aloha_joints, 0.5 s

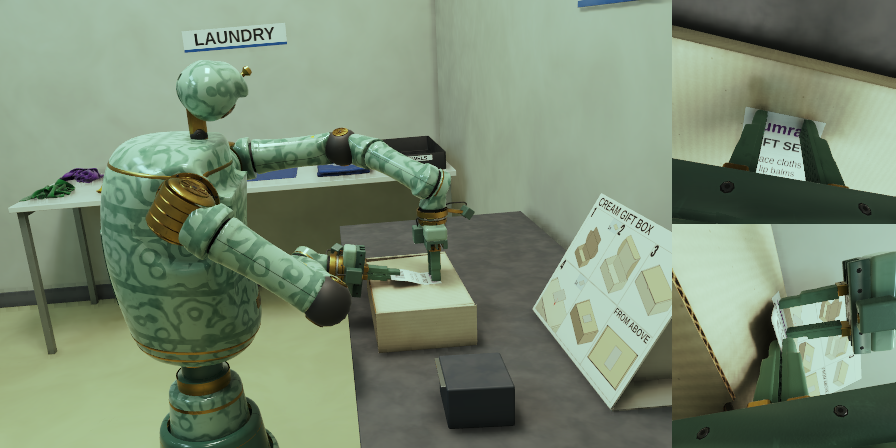R joints 62 12 -101 113 21 -133 53, 468 3 106, 98 -1 -17, 17 0 98, 0. L joints 103 1 -110 59 133 -90 81, 560 3 102, 0 0 -100, -1 -100 0, 33. Torso joints 334. Base. Camera 349 -1406 638, 0 96 -27, 100 -2 -8
[1.790, 0.012, -1.927, 1.023, 2.314, -1.578, 1.420, 0.30, 1.083, 0.210, -1.765, 1.973, 0.367, -2.315, 0.933, 0.00, 0.334, 0.000, 0.000, 0.000]

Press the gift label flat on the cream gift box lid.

[1.782, 0.014, -1.925, 1.021, 2.314, -1.573, 1.414, 0.30, 1.083, 0.211, -1.756, 1.983, 0.371, -2.322, 0.926, 0.12, 0.334, 0.000, 0.000, 0.000]
